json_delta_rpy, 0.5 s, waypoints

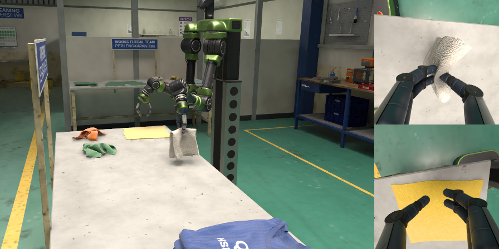R 471 -120 902, 0 0 -100, -100 8 0, 26, tips 0 -22 145, 12 21 146, -12 21 146. L 437 652 976, 0 10 -99, 5 99 10, 4, tips 0 13 144, 12 -8 146, -12 -8 145. Base. Camera 1016 2356 1441, -32 -92 -23, -94 33 1

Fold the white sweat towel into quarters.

{"right": {"position": {"x": 0.0, "y": -0.1, "z": 0.0}, "thumb": {"thumb_x": 0.0, "thumb_y": 0.2, "thumb_z": -0.1}, "index": {"index_x": 0.0, "index_y": -0.1, "index_z": -0.1}, "middle": {"middle_x": 0.0, "middle_y": -0.1, "middle_z": 0.1}}, "left": {"position": {"x": -6.5, "y": 79.2, "z": -7.9}, "rotation": {"roll": 6.2, "pitch": 0.1, "yaw": 0.0}, "grip": 0.00, "thumb": {"thumb_x": 0.0, "thumb_y": -24.2, "thumb_z": -13.5}, "index": {"index_x": 0.0, "index_y": 20.6, "index_z": -10.4}, "middle": {"middle_x": 0.0, "middle_y": 16.5, "middle_z": -7.8}}, "base": {"forward": -0.1, "left": 0.0, "turn_left": 0.0}}
